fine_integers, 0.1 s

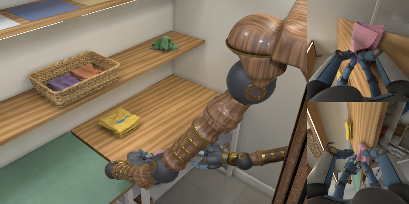R 457 -42 102, 94 14 -31, -32 67 -67, 44, tips 0 -32 179, 31 0 179, 0 31 178, -31 0 179. L 630 107 45, 4 -90 -43, -85 20 -49, 7, tips 0 14 175, 11 -4 174, 1 -13 174, -14 -1 174. Base. Camera -220 915 1196, 59 -59 -55, -72 -70 -3
45692,-4156,10168,-8591,17061,-4353,4357,0,-3190,17886,3125,33,17854,26,3127,17833,-3123,13,17873,62997,10676,4465,11403,-20122,12917,708,0,1376,17505,1120,-364,17408,112,-1292,17409,-1361,-55,17434,0,0,0

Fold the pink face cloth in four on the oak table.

45711,-4181,10178,-8583,17063,-4342,4390,0,-3124,17890,3160,33,17868,26,3159,17847,-3157,13,17887,63426,10677,4451,10956,-20602,13151,0,0,-971,15863,-2040,27,14829,-36,1889,14918,1996,-12,14790,5,2,2
